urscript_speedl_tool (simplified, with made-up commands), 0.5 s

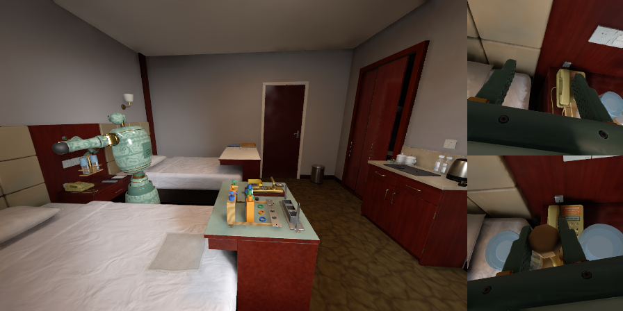R -1632 382 1682, -80 59 -12, -15 0 99, 32. L -1616 299 1450, -86 50 13, 15 0 99, 71. Base. Camera 1342, 0 23 97, 100 1 0

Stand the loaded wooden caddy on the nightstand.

right: speedl(in_tool([-0.071, 0.000, 0.052, 0.00, 0.00, 0.00]), a=5)
right: rq_move(207)
left: speedl(in_tool([-0.077, 0.000, 0.044, 0.00, 0.00, 0.00]), a=5)
left: rq_move(90)
set_base([0.000, 0.000, 0.000])
